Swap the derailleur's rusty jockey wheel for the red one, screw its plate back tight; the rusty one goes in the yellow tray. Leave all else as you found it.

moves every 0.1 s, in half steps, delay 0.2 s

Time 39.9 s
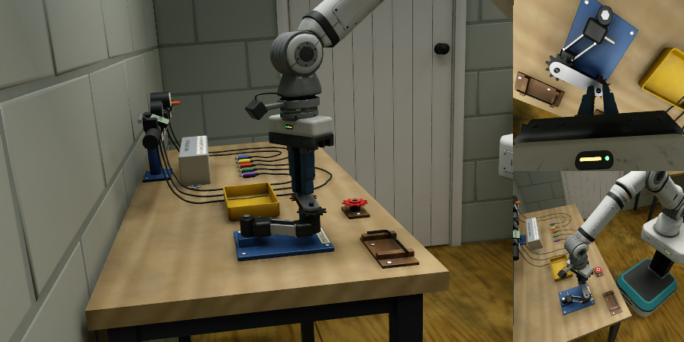C514 R515567481500600499439501579014e591462509

R502500500500498500486
hold
hold
hold
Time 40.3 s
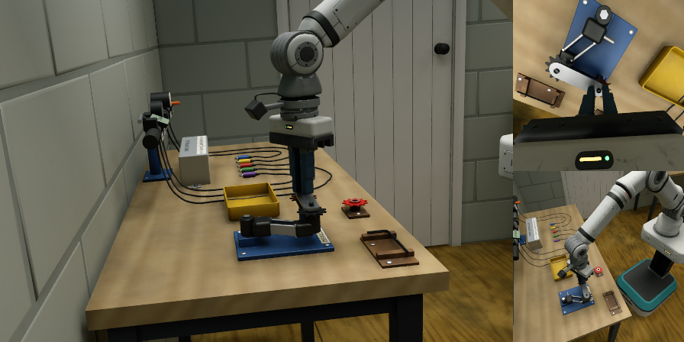C514 R516567481500600500439500579008e591462509

R500500500500492500500
R500500500500456500500
R500500500500414500500
R500500500500394502500
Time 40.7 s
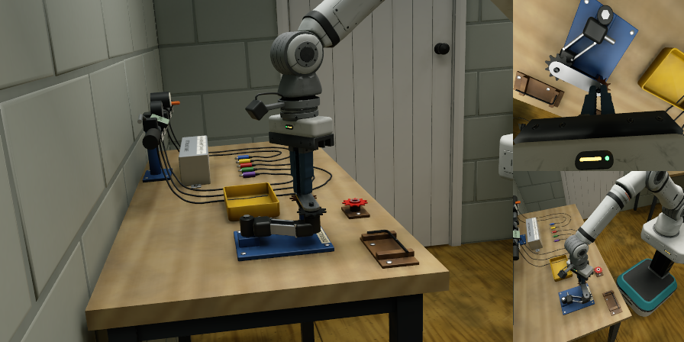C514 R515567481500600500435500576007e591462509

R500500500500390502500
R500500500500388500500
R500500498500388500500
R500500498500388500500
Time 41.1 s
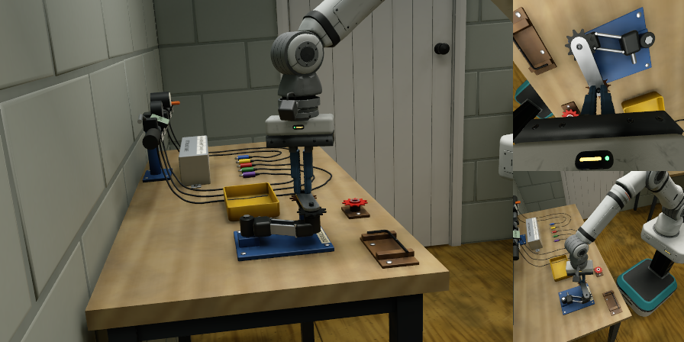C514 R515567481500600499400500510007e591462509

R500500500500388502500
R500498500500388502500
R500498500500388502500
R500498500502388500500
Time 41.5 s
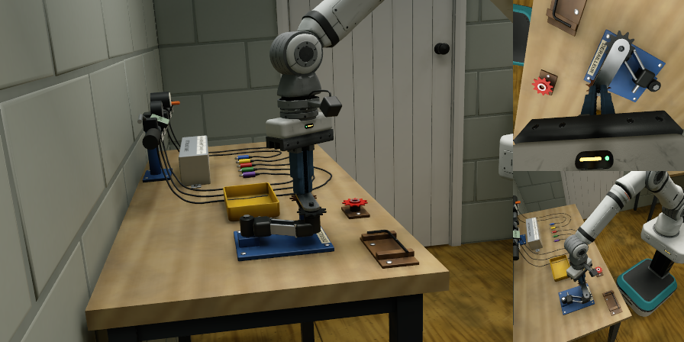C514 R515567481500600499425500434007e591462509

R500498500502388500500
R500498500500388502500
R500498500500388502500
R500498500500390502500
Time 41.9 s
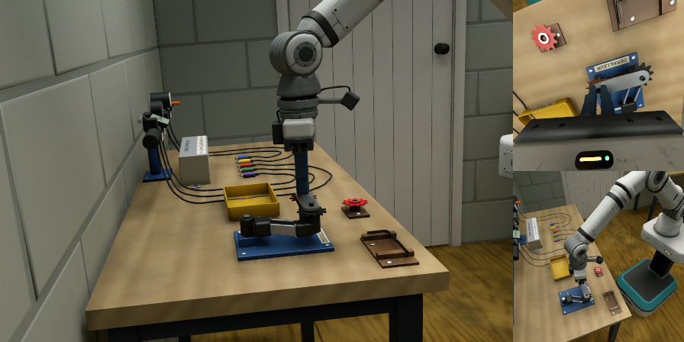C514 R515567481501600500497500400007e591462509

R500498500502390500500
R500498500502388500500
R500498500500388502500
R500498500500388502500
